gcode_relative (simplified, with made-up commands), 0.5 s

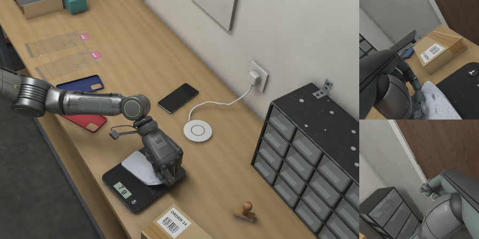R 619 -577 223, 58 68 -45, 79 -61 9, 114, tips 18 -13 147, 25 124 148, 5 125 149, -15 125 145, -33 123 122. L 762 303 34, 23 -20 -95, -72 62 -31, 0, tips 21 -46 127, 22 -63 129, 8 -54 74, -12 -51 67, -26 -50 60. Camera 861 -404 1123, -7 66 -74, 98 17 7

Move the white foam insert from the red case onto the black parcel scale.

T2 G91 G1 X5.4 Y-4.2 Z9.4 A0.0 B0.0 C0.0 S3.2
T2 M100 (thumb) -1.3 15.2 4.7
T2 M100 (index) -2.8 -17.6 5.0
T2 M100 (middle) -1.0 2.0 11.9
T2 M100 (ring) 0.4 2.5 10.5
T2 M100 (little) 0.8 3.2 9.6
